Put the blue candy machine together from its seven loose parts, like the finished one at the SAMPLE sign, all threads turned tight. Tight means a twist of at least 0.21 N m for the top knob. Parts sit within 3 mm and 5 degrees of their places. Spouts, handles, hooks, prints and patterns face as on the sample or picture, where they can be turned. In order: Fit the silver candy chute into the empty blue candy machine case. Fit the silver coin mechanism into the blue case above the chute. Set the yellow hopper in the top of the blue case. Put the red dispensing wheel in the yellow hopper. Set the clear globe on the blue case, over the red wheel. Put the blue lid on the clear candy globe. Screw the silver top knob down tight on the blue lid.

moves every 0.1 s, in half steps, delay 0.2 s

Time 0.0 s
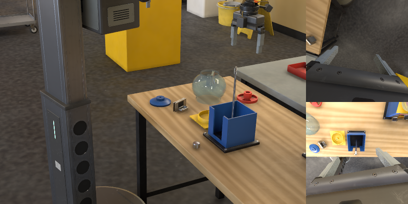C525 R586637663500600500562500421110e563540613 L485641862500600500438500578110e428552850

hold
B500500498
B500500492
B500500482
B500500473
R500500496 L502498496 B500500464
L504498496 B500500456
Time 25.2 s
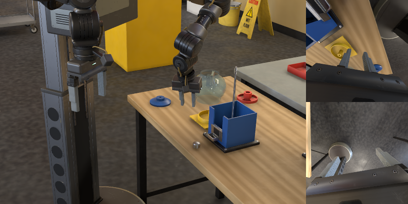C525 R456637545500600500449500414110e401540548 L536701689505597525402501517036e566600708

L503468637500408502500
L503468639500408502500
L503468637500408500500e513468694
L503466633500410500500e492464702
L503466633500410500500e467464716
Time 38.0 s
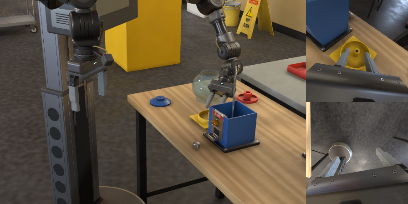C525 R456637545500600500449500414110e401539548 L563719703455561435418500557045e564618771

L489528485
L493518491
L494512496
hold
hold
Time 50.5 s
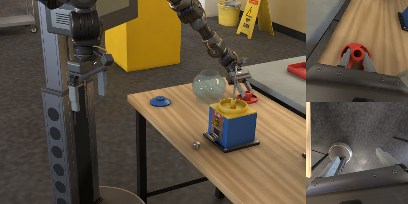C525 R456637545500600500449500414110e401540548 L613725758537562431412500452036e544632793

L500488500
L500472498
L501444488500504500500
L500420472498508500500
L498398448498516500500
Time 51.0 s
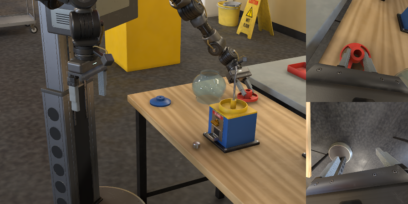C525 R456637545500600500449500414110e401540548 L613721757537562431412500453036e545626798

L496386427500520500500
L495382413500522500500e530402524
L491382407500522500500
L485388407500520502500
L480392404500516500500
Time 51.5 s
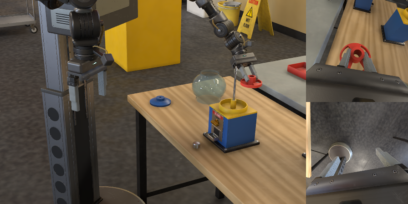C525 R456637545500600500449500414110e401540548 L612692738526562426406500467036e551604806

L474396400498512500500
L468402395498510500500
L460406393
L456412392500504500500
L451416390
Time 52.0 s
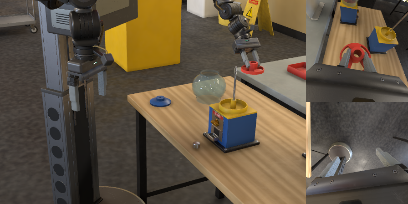C525 R456637545500600500449500414110e401540548 L606671717520562424403500475036e554593807

L449418388
L449420388e533486461
L447420387e540484447
L447420387
L445426387
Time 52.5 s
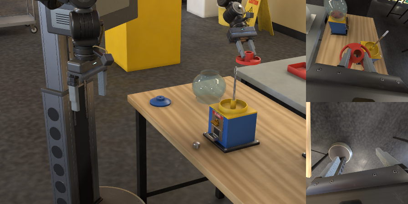C525 R456637545500600500449500414110e401540548 L594652691520562424403500475036e560590800

L443448383500504502500
L439472383500510502500
L446500401500512500500
L460514427500510500500e524514430
L477522460500506500500e513510461
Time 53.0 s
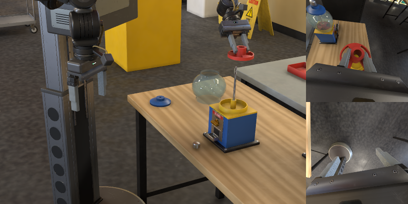C525 R456637545500600500449500414110e401540548 L581641664516562423402500480036e571590780

L489518485
L498514502
L500508504
hold
hold
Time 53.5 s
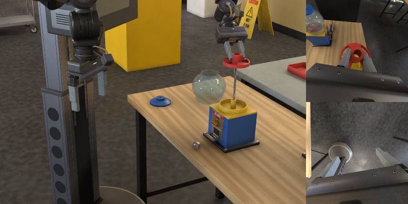C525 R456637545500600500449500414110e401540548 L578645659513562423402500483036e572592775

hold
hold
hold
L500508500
L500520500
L500544500
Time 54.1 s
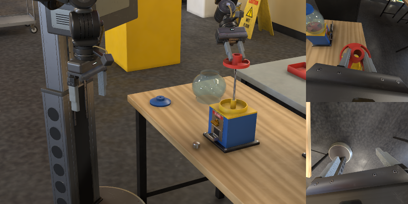C525 R456637545500600500449500414110e401540548 L578646659514562423402500483036e572592775

L500564500
L500582500
L500588500498500498500
L500594502
L500592502
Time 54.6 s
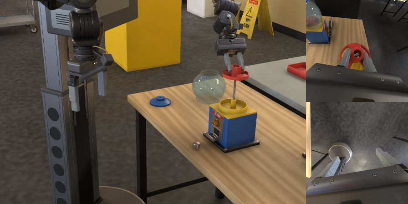C525 R456637545500600500449500414110e401540548 L578663659514562422401500483036e570601774

L500580502
L500566500
L500542500
L500522500e499506492
hold
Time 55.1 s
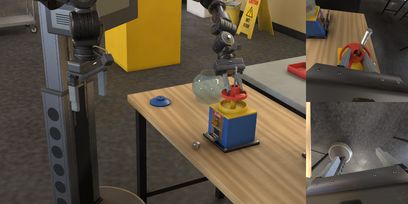C525 R456637545500600500449500414110e401540548 L578679659514561422402500483036e567612772

L498502500
hold
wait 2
L500506502502500502500
L498512502
L498520502
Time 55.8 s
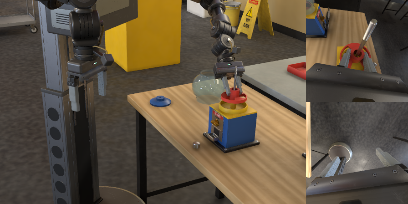C525 R456637545500600500449500414110e401540548 L578680659514561422402500483036e567612771

L498526500
L500528500
L500528500
L500528502
L500524502
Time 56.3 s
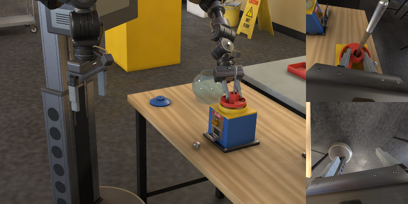C525 R456637545500600500449500414110e401540548 L578686659513562423402500483036e566615770

L500516500
L500510500
hold
hold
L500500500
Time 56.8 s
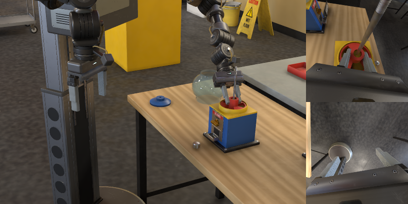C525 R456637545500600500449500414110e401540548 L577690659513562423402500483036e565617769

hold
hold
L500500500500500500518
hold
hold
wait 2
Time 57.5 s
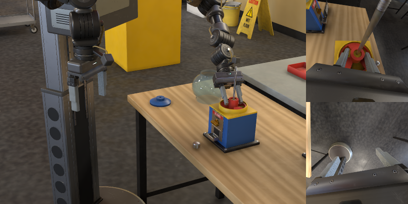C525 R456637545500600500449500414110e401540548 L578690659514562423402500483054e565617769

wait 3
L499494508
L497486516
L495474534
L490466549502500500540
L490468573508502501540
L487476593516506503540
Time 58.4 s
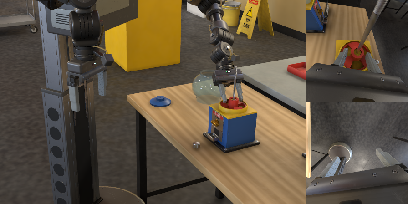C525 R456637545500600500449500414110e401540548 L577686664514562423402500482056e565614775

L485494617528508504539
L483510635536510507500
L482518649542512505500
L484522655544514505500e485442557
L481522657546514504500e486446547
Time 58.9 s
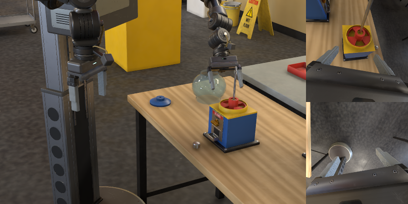C525 R456637545500600500449500414110e401540548 L574684688508576435401500487110e563602791

L484522655546512504500
L483520659546512504500
L483520657546512502500
L484518655546514502500
L486518649544514500500
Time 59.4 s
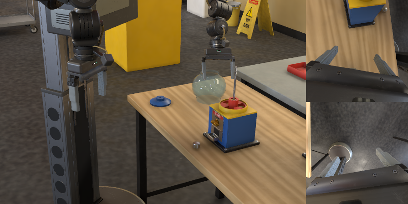C525 R456637545500600500449500414110e401540548 L570689725501594465400500498110e558592803

L490514632538512499500
L491512608532508499500
L494508576524506500500
L496506548516504499500
L498502524
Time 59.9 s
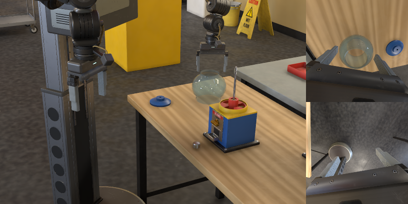C525 R456637545500600500449500414110e401540548 L566693757500600497400500508110e553589808

hold
hold
hold
L500506500
L500512500
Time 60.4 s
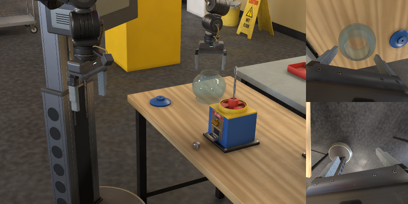C525 R456637545500600500449500414110e401540548 L566693760500600500400500508110e553589809

L500524500
L498530502
L500528502
L500518502
L500508498
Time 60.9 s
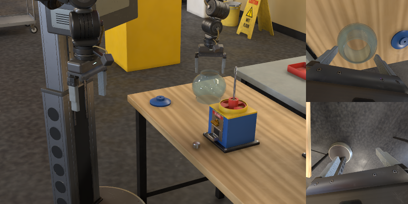C525 R456637545500600500449500414110e401540548 L566699761500600500400500508110e554591808

hold
hold
hold
L500500502500500500460
L500500502500500500460
L500500502500500500460
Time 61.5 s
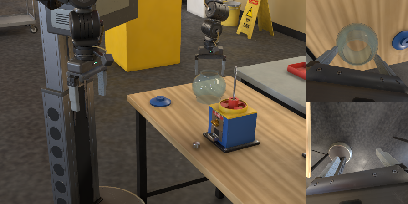C525 R456637545500600500449500414110e401540548 L566699760500600500400500508110e554592807

L500500500500500500460
L500500500500500500460
L500502498500500500490
L500494500500500500490
L500482500500500500490
L501460492
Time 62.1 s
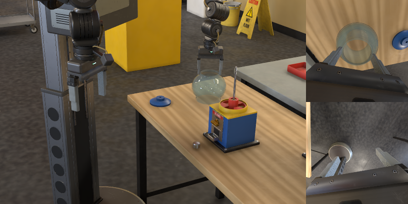C525 R456637545500600500449500414110e401540548 L566699761500600500400500508087e554591807

L502436474e506472500
L504416450e519470483
L508404422e537468461
L510400402
L513398393e561454419
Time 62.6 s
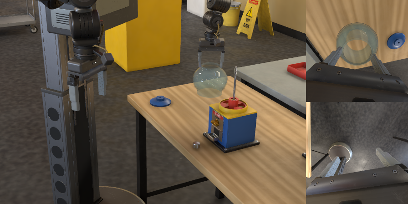C525 R456637545500600500449500414110e401539548 L567682751500600500400500508087e557586805

Re498502500 L513398391e559428408
L513396393e556400398
L510396396e544394401
L510394396e530390398
L510396394e520402401
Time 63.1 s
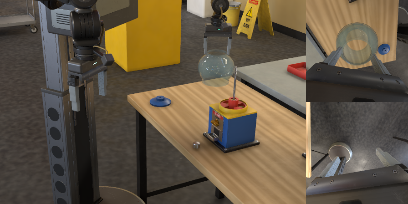C525 R456637545500600500449500414110e401540548 L570660728500600500400500508087e570569784

L510398394e508402402
L510398394e498404404
L510396394e490408403
L510396394e483418408
L511396393e473414406
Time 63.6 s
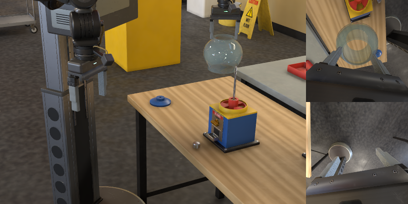C525 R456637545500600500449500414110e401540548 L572636703500600501400500508087e571546760

L513402393e467422405
L513412391e468438401
L513440387e472466393
L516474379e477490382
L515518393e486518393
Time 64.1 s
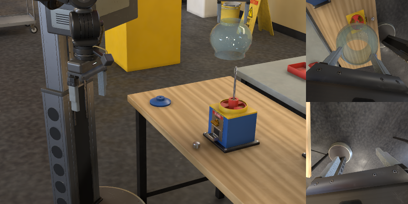C525 R456637545500600500449500414110e401540548 L575614674500600501400500508087e565530736

L510556423e500540420
L505588458e516558453
L505604486
L502614502
L502618506
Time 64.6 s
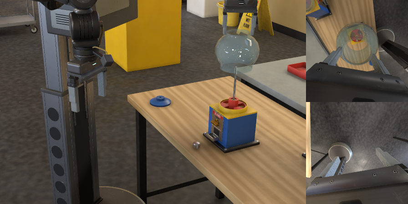C525 R456637545500600500449500414110e401540548 L577627660500600501400500508087e565539718

L500610504
L498598500
L498578500
L498556502
L500532502
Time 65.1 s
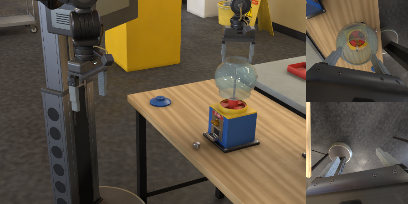C525 R456637545500600500449500414110e401540548 L577653660500600501400500508087e570555715

L500518502
L500506502
hold
hold
hold
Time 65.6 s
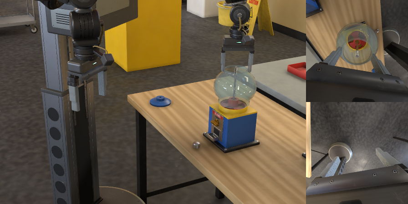C525 R456637545500600500449500414110e401540548 L577658661500600500400500508087e570559715

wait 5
L498500504
L500504506
L500510506
L500516504
L500520502
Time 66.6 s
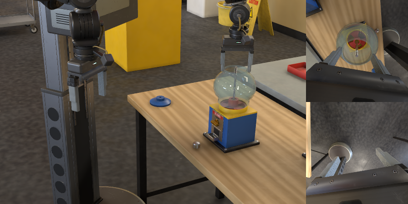C525 R456637545500600500449500414110e401540548 L577658661500600500400500508087e571559715

L500520500
L500516498
L498514500
L498510500
L500506502
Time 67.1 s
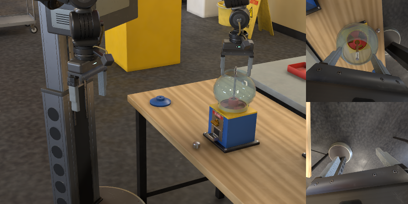C525 R456637545500600500449500414110e401540548 L577663661500600500400500508087e571563714

hold
hold
hold
L500500500500500500517
hold
hold
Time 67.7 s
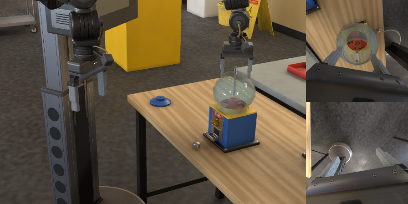C525 R456637545500600500449500414110e401540548 L577664661500600500400500508095e571563714

hold
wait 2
L500492500
L500482500
L500464500
L498450502500500500460
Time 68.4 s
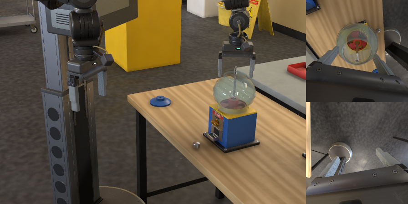C525 R456637545500600500449500414110e401540548 L577662661500600500400500508104e571562714

L495440508
L492442521
L482470555500504500500
L469506588500506500500
L453542607
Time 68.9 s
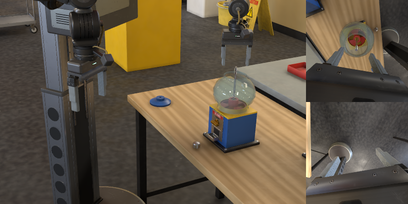C525 R456637545500600500449500414110e401540548 L575651667501600500400500510064e571554720

L439564608
L428576601
L422578594e514550553
L421578590
L420582592
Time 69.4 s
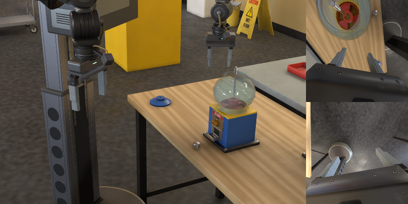C525 R456637545500600500449500414110e401540548 L562665689501600500401501511064e576562738

L420582594e508594555
L422580594500498502500
L422580594e495610566
L422580594e485608565
L420582594e477608566
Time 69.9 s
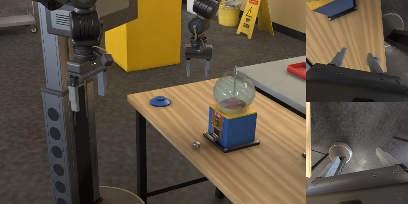C525 R456637545500600500449500414110e401540548 L543684711500600500401500510064e577583751

L422580592500498500500e464610579
L420580592e455606591
L422580592
L422580592
L427576588
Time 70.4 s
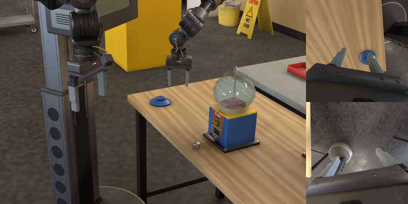C525 R456637545500600500449500414110e401540548 L522705735500600500400500509064e569608770

L436564577500498500500
L449552562
L465536541
L478522526
L491510511
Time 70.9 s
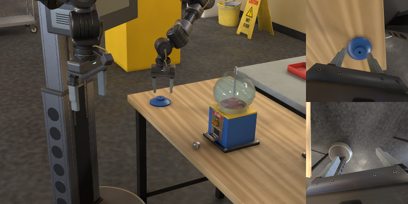C525 R456637545500600500449500414110e401540548 L510718750500600501400500508064e554619793

hold
hold
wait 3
L500500498
hold
hold
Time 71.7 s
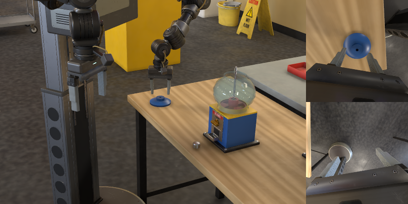C525 R456637545500600500449500414110e401540548 L509719752500600500400500508064e552619795

hold
L498506498
L498514498
L500526498
L500532500
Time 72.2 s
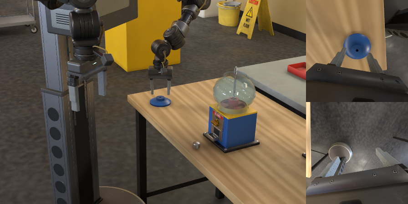C525 R456637545500600500449500414110e401540548 L509721751500600500400500508064e552620795

L500530498
L500522500
hold
L500504500
hold
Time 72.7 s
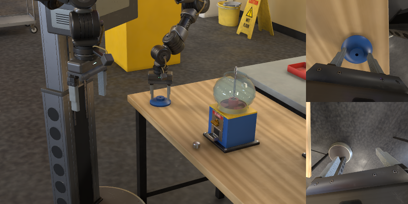C525 R456637545500600500449500414110e401540548 L509726751500600500400500508064e551623794

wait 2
L500500500500500498460
L500500500500500498460
L500500500500500500460
L500500500500500500460
L500500500500500500461
hold
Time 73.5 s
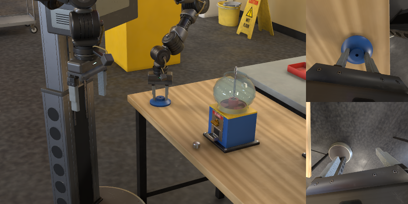C525 R456637545500600500449500414110e401540548 L509726751500600500400500508039e550623794

L500492500
L500482500
L504464494e516480495
L513446483
L531430460
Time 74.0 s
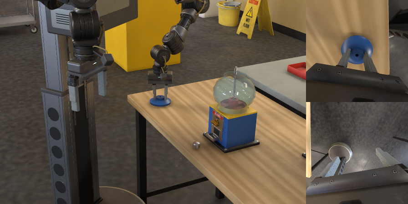C525 R456637545500600500449500414110e401540548 L509723751500600500400500508039e551622794

L551424438
L569420419502498500500e584454382
L577420414e578440374
L577420410502498500500e570426381
L573420412e554418398
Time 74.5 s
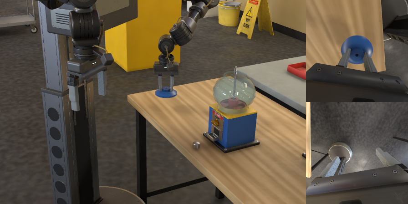C525 R456637545500600500449500414110e401540548 L521706736500600499400500507039e566612775

L571418411500498500500
L571414411
L569414411
L567412411
L565410411
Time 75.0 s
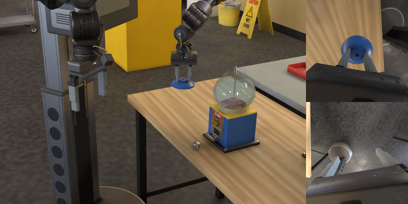C525 R456637545500600500449500414110e401540548 L536688718500600500400500506039e576592756

L563408411e508410446
L561408413e502396444
L561408415e494398443
L563406413e490408447
L561408413
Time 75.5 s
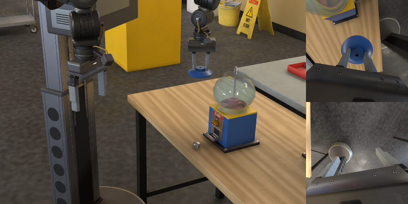C525 R456637545500600500449500414110e401540548 L553665695500600500400500506039e577569743

L561406413500502498500e480418444
L561410415e475418440
L563422411e473434432
L565454409e476468424
L559488416500502500500
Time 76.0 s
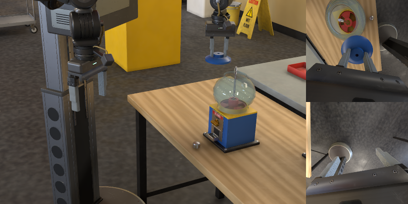C525 R456637545500600500449500414110e401540548 L566645676500600500400500507039e573551730

L547516438
L529526464
L513526487
L502516498
L500510504
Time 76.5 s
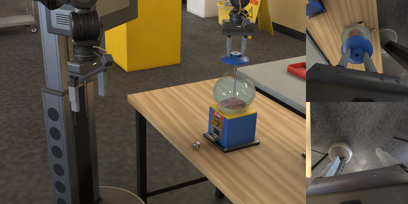C525 R456637545500600500449500414110e401540548 L577645660500600501400500508039e570553717

L500506502
hold
hold
hold
hold
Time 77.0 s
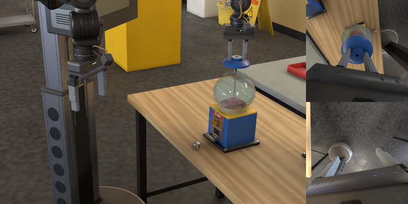C525 R456637545500600500449500414110e401540548 L577647661500600500400500508039e570554717

hold
hold
L500500500
L500504500
L498508500
